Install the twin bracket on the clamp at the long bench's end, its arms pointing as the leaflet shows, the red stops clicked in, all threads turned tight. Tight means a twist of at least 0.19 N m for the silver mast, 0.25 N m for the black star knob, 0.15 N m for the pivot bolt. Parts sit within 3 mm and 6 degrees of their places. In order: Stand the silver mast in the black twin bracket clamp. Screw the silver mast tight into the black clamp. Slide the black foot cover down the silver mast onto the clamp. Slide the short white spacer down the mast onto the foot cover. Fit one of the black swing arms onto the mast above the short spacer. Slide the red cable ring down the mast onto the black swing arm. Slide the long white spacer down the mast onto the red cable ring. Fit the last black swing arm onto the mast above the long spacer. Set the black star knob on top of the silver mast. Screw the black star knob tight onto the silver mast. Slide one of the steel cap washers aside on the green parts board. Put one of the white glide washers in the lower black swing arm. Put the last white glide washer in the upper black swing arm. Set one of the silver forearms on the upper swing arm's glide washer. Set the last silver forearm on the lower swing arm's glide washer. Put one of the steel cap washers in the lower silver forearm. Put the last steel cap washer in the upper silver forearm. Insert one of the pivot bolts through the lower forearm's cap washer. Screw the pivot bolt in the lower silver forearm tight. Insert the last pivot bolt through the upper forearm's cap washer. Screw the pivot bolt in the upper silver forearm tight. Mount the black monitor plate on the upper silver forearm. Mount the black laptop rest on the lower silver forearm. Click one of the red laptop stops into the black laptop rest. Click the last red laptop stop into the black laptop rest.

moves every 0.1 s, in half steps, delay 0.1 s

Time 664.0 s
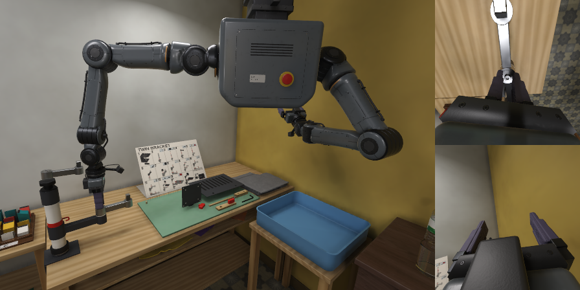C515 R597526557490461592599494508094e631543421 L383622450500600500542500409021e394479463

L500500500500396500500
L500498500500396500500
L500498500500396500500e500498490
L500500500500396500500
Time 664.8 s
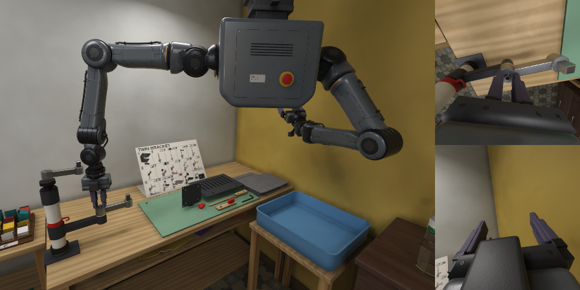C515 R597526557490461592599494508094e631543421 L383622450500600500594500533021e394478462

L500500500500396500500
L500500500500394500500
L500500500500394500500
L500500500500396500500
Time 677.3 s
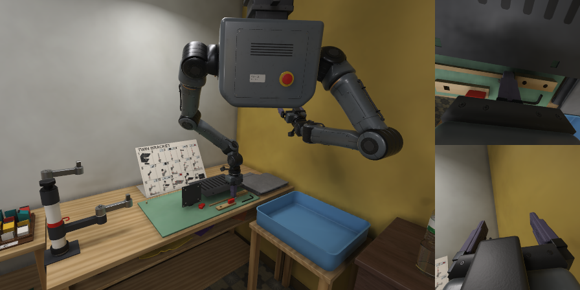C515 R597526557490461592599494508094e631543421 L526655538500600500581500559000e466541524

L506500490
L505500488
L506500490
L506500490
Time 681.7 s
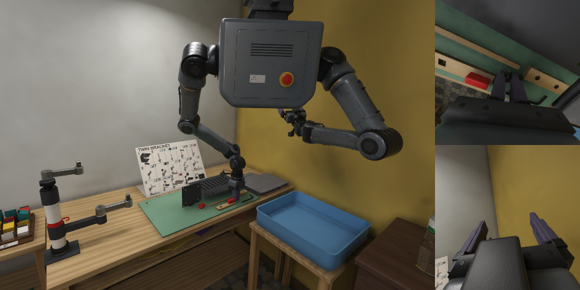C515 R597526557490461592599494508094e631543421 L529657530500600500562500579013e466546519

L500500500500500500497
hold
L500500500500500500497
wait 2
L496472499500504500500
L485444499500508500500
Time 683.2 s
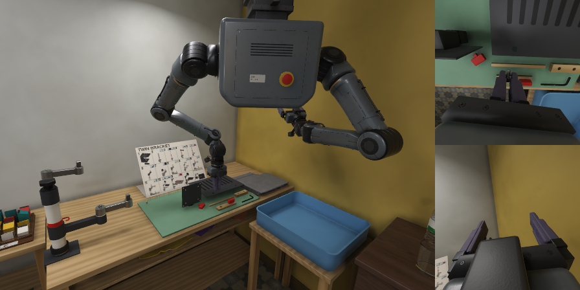C515 R597527557490461592599494508094e631543421 L499636519500600500590500544012e434530518

L416516434500536500500
L418520434500536500500
L423524428500534500500e451472461
L430530426500534500500
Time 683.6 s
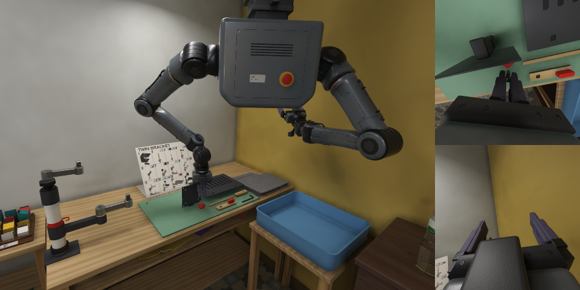C515 R597527557490461592599494508094e631543421 L480640504500600500598500519012e419524508

L447538428500534500500e475500457
L466548428500534500500e489518453
L489550437500530500500e503532460
L505546452500524500500e514536474
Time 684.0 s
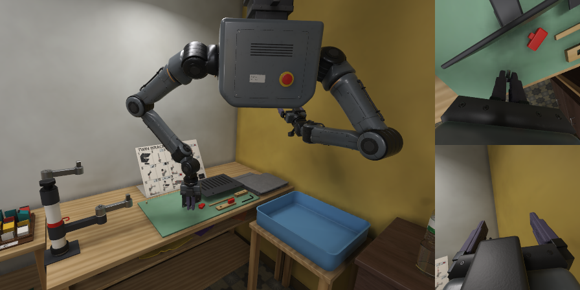C515 R597526557490461592599494508094e631543421 L470649488500600500600500494012e414524499

L508528473
L504508493500504498500
hold
L499500502500500500500
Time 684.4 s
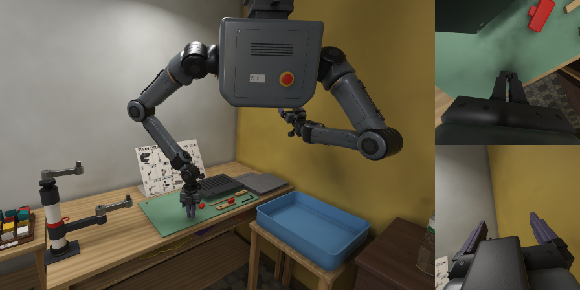C515 R597526557490461592599494508094e631543421 L471654484501600500599499486012e416528496

hold
L500504500
L500510500
L500512500
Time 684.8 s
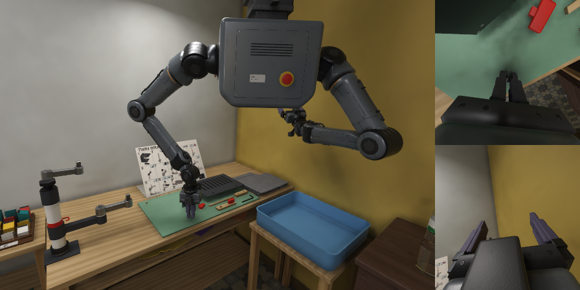C515 R597527557490461592599494508094e631543421 L471655484501600500599499486012e416529496

L500512500
hold
hold
L500500502500500502500
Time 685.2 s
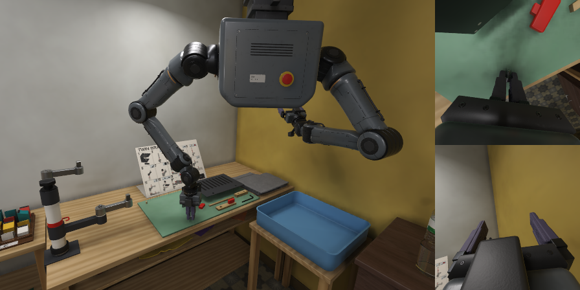C515 R597526557490461592599494508094e631543421 L471657484501600500599499486012e417530496

hold
hold
L498500499500500500514
hold
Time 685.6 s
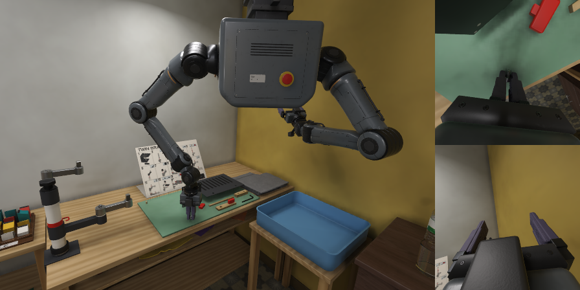C515 R597526557490461592599494508094e631543421 L471657484500600500599500486012e417530496

L500500500
hold
hold
hold
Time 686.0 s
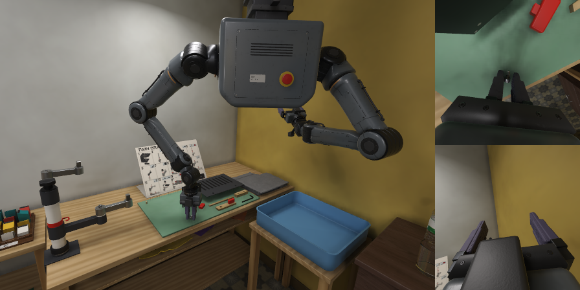C515 R597526557490461592599494508094e631543421 L471657484500600500599500486026e417530496

hold
hold
L500464500
L500428500
L498410500
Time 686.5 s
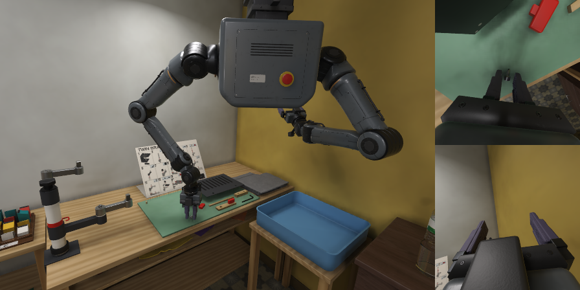C515 R598526557490461592599494508094e631543421 L471654484500600500599500486026e416528496

L500408500
L500416500
L500432500
L500460498
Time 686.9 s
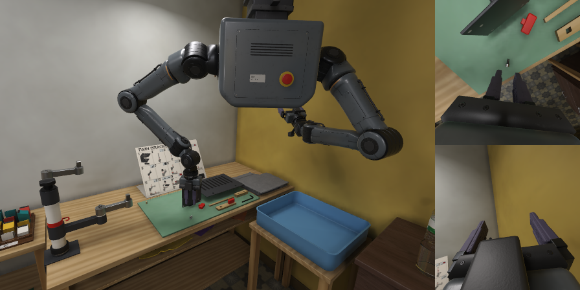C515 R597527557490461591599494508094e631543421 L471633484500600500599500486026e406515492

hold
hold
hold
L502500500
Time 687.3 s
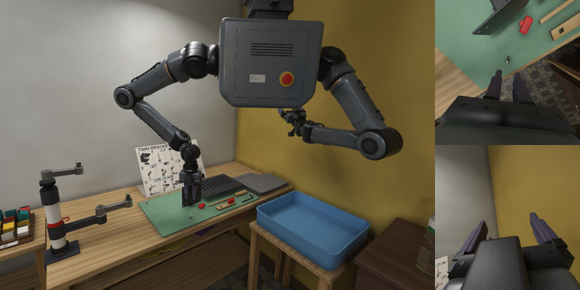C515 R597526557490461592599494508094e631543421 L471629484500600500599500486026e405514491

L506504501500498498500
L515512501501498494500
L523518503501498489500
L534524504503496487500e507520494
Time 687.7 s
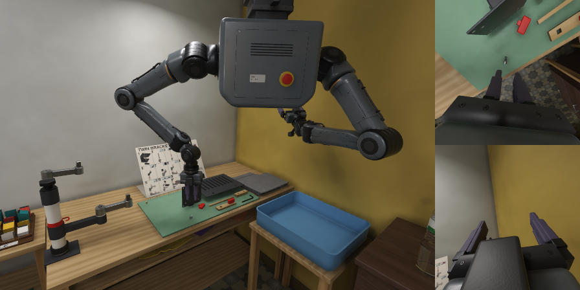C515 R597526557490461592599494508094e631543421 L474632484504600500599496487026e406516491

L543530506504494483500e509526487
L549534508507492480500e512532481
L553536514511492477500e513534476
L554538520515492476500e516538471
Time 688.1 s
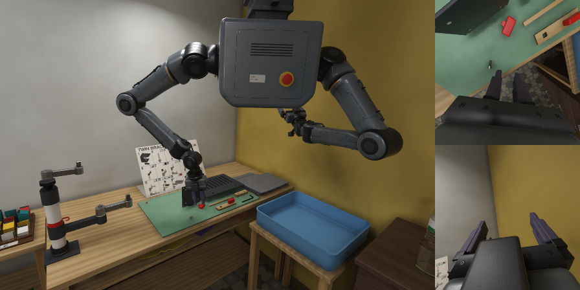C515 R597526557490461592599494508094e631543421 L483638485516599505598484491026e408521489

L553536524519492475500e519540467
L548534527523490476500e521542460
L538528530528488479500e521542452
L526524531535488481500e524542445
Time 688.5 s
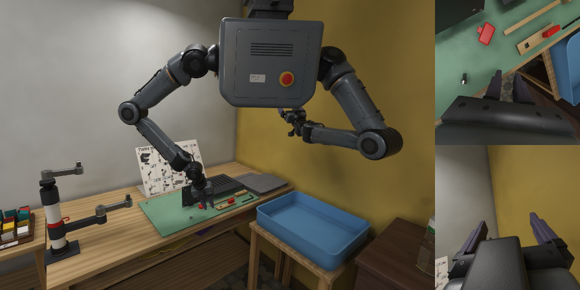C515 R597526557490461592599494508094e631543421 L494646491533592520594468494026e412530482

L512518530538490487500e524538440
L494510524541490492500e525534436
L478502518543488498500e526530432
L465496507543488506500e528524429
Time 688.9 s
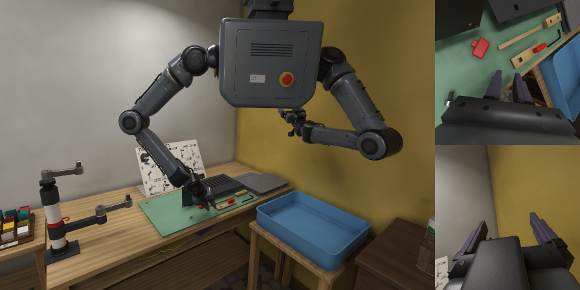C515 R597526557490461592599494508094e631543421 L495649497538579548592461491026e417538470

L454488497542490512500e528520429
L445482487541492517500e526514432
L441478479538492520500e527510434
L444474473532494523500e524504438
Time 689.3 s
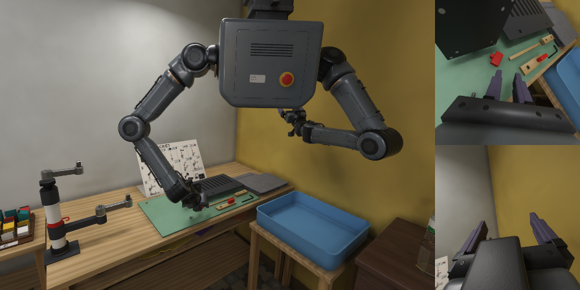C515 R597526557490461592599494508094e631543421 L485646496527563572596473487026e422542455

L449472467529494524500e522502445
L453470468524496523500e519500452
L462474470519498520500e515498461
L472478478514498515500e514498472
